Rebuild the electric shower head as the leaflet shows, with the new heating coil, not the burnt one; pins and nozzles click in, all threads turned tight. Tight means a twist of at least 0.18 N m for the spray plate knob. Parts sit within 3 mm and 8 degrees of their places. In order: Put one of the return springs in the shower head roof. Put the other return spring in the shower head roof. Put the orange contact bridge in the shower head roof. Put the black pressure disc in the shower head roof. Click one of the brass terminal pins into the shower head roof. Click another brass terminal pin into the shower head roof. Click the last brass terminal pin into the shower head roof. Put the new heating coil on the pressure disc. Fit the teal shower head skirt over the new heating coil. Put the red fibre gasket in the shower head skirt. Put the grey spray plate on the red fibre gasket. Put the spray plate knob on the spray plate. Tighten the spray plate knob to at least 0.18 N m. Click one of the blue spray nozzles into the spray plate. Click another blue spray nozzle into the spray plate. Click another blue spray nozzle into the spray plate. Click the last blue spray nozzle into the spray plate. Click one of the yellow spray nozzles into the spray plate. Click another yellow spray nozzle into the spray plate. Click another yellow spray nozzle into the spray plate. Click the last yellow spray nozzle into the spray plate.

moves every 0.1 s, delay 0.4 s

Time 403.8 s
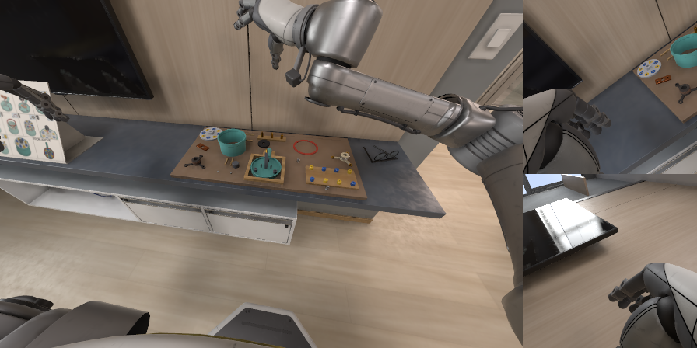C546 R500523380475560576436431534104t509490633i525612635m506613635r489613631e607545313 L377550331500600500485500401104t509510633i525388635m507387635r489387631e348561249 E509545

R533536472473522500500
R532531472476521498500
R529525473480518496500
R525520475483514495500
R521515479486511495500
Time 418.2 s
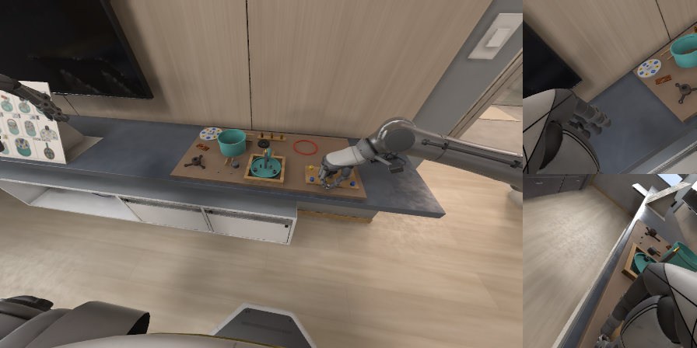C546 R556610346497600501401497514000t516537634i517560635m507547576r489544567e642554280 L376550331500600500485500401104t509510633i525388635m507387635r489387631e347561249 E509545

R447483506500477500500t501511496m500500497
R447483506500475500500t501511496m500500497r500501498
R446483506500474501500t501511497m500501497
R446485507500473501500t501510497r499502499
R447485509501472500500t501510497
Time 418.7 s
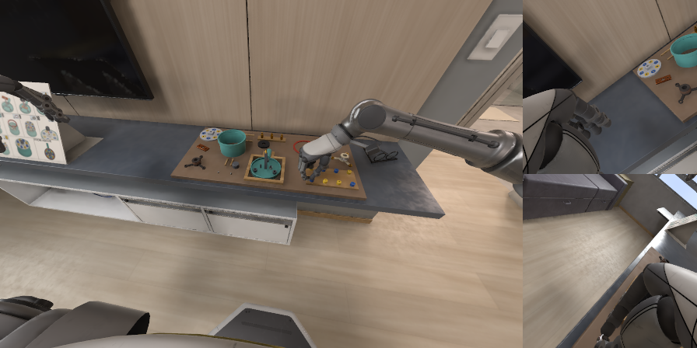C546 R533601349497600499401497484000t516537634i517560635m507548571r489545562e626551300 L376550331500600500485500401104t509510633i525388635m507387635r489387631e348561249 E509545

R447487512501472500500t501511497e426493533
R448489517501473500500t501511497e419491528
R458493525501474500500t501511497e416490521 Le500499500
R475497536501476500500t501511497e416489514
R495506538500478500500t501511497
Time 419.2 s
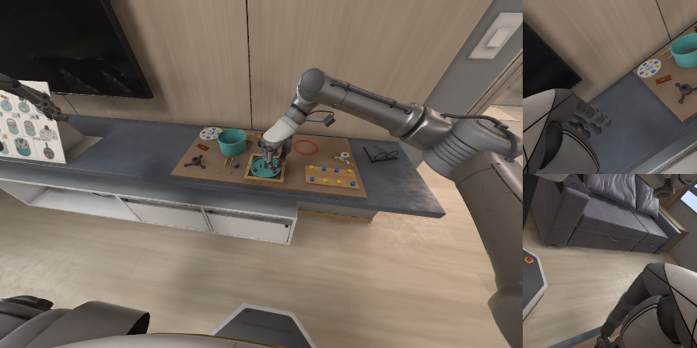C546 R508594352497600498418497444001t516537634i517560635m507549568r489547560e601552316 L377550331500600500485500401104t509510633i525388635m507387635r489387631e348561249 E509545

R512520529500481500500t501511497e442497502
R519529516501485499500t501511496e465502499
R518528507502490499500t501511496e486506499
R512520501502495499500t501511496
R507510499t501511497
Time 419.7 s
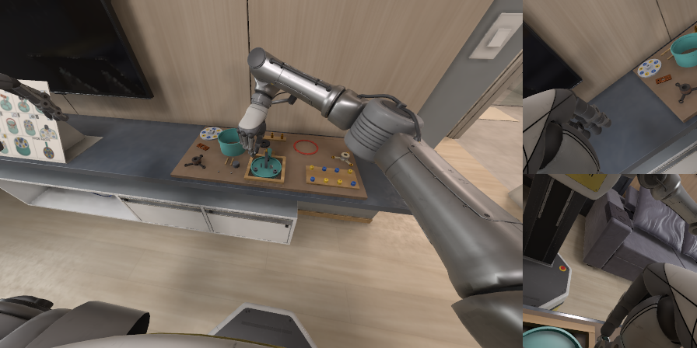C546 R494593368497600496450495414001t516537634i517560635m507549568r488547560e561547325 L377550331500600500485500401104t509510633i525388635m507387635r489387631e348561249 E509545

Rt501511497
Rt501511497
Rt501511497
R500500498t501511497
R500502497t501511497
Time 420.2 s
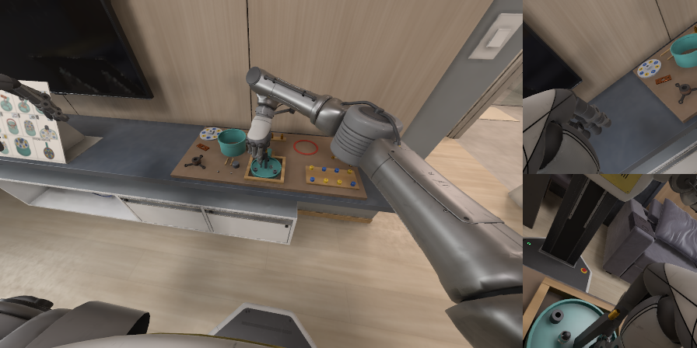C546 R500604371499600497461497408001t516537634i517560635m507549568r488547560e553550325 L377550331500600500485500401104t509510633i525388635m507387635r489387631e348561249 E509545

R499505497t501511497
R500507498t501511496
R500509498t501511496
R501510498t501511496
R501508498t500511497
R501504498t500511497
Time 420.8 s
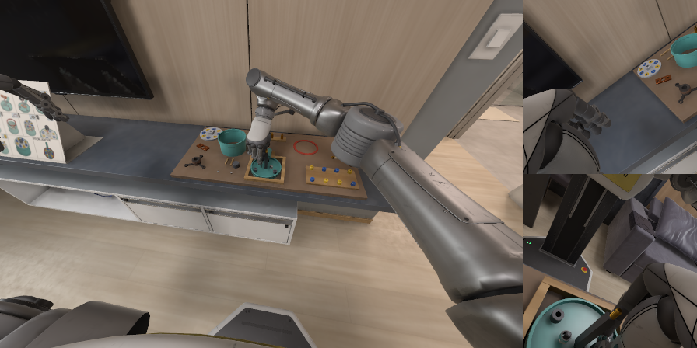C546 R500605370499600497461497408001t516537634i517560635m507549568r488547560e553550325 L377550331500600500485500401104t509510633i525388635m507387635r489387631e348561249 E509545

Rt500511497
Rt500511497i501490497
Rt500511497
Rt501511496 Lm500501500
Rt500511496i502490496 Li498500500m499513501r500507501
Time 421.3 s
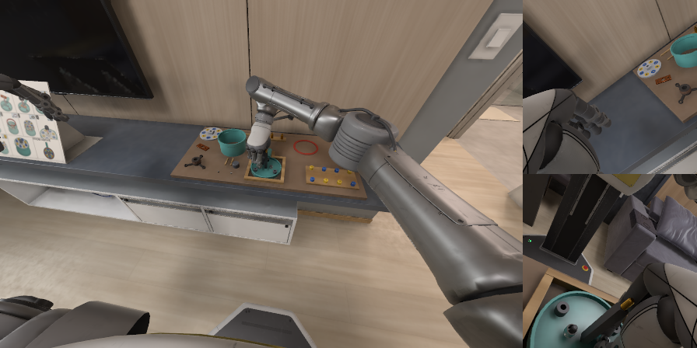C546 R499610370499600497461497408001t516537634i518560635m507549568r488547560e553553325 L377550331500600500485500401104t509510633i525388635m507387635r489387631e348561249 E509545

Rt500511496 Li495500500m498546486r499535497
Rt500511497 Li493500500m499557464r499564471
Rt500511497 Li494500500m501545452r500556448
Rt500511497 Lm501519465r500528448
Rt500511497 Lr501506474
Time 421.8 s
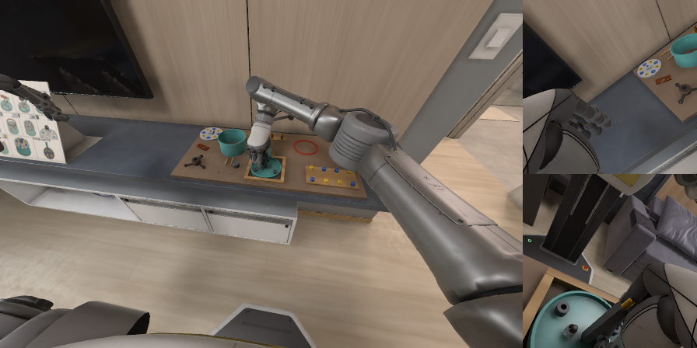C546 R499610370499600497461497408001t516537633i518560635m507549568r488547560e553553325 L377550331500600500485500401102t509510633i524387635m506397636r489392632e348561249 E509545

Rt500511497 Lm501502493r501501493
Rt500511497 Lm501500495r501500496
Rt500507498i501494498 L504502503t501495501i500507501
R501499498500499500500t500501500i500499500 L512510513500502499500t501492501i499511501
Rt500499500i500501500 L521518525500503498500t502490501i500512501r500500499
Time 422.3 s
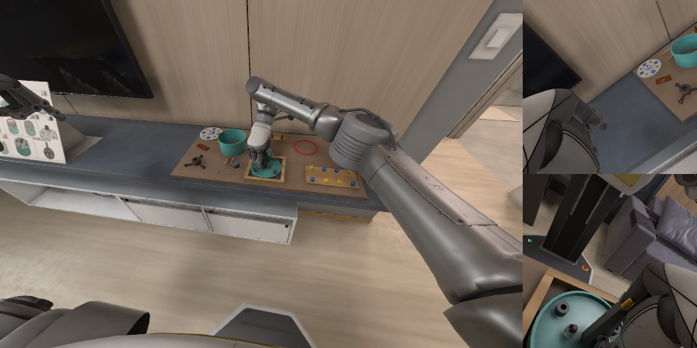C546 R499610370499600497461497408001t516537634i518560635m507549568r488547560e553553325 L377550331500600500485500401074t509510633i517388634m506453585r489456576e348561249 E509545

L527524534500505497500t502490500i500510500
R501499499t500499500i500501500 L530526537500506497500t502491499i500510496
Ri500501500 L532528538500506496500t502491497i500510493
R501494498t500498500i500502500 L532528539500507495500t502491493i500510490
R501483498501502500500 L532528540501508495500t502491491i500509492
